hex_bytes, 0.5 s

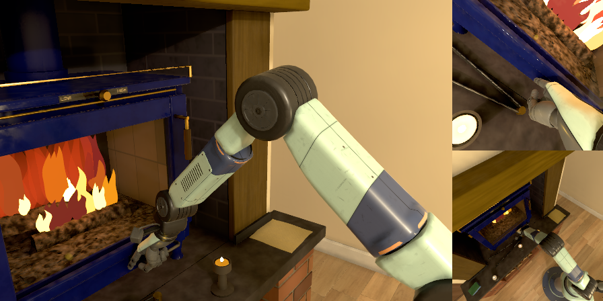R -186 589 803, 14 98 -11, -77 18 62, 0, tips 26 84 87, 26 138 104, 5 40 64, -9 37 58, -21 38 55. Camera 1332, 0 30 95, 100 1 0

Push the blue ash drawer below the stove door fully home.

800801800800800800FFF8008008007FE7A4870800800800800800800800800800
